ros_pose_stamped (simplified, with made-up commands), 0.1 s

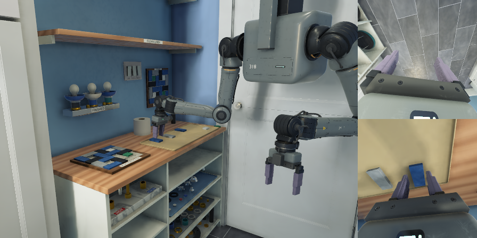R 253 -616 45, 5 -14 -99, 95 32 0, 46. L 268 218 55, 9 5 -99, 2 100 5, 94. Base. Camera 1032 674 465, -57 -79 -21, -81 59 0
right_pose: {position: {x: 0.2529, y: -0.6155, z: 0.0450}, orientation: {x: 0.582, y: 0.810, z: -0.043, w: 0.059}}
right_gripper: {position: 0.0456}
left_pose: {position: {x: 0.2675, y: 0.2183, z: 0.0554}, orientation: {x: 0.011, y: 0.999, z: 0.024, w: 0.044}}
left_gripper: {position: 0.0940}
base: {forward: 0.0000, left: 0.0000, turn_left: 0.000}

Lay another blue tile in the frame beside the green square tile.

right_pose: {position: {x: 0.2529, y: -0.6155, z: 0.0400}, orientation: {x: 0.583, y: 0.809, z: -0.043, w: 0.059}}
left_pose: {position: {x: 0.2675, y: 0.2184, z: 0.0554}, orientation: {x: 0.011, y: 0.999, z: 0.024, w: 0.044}}
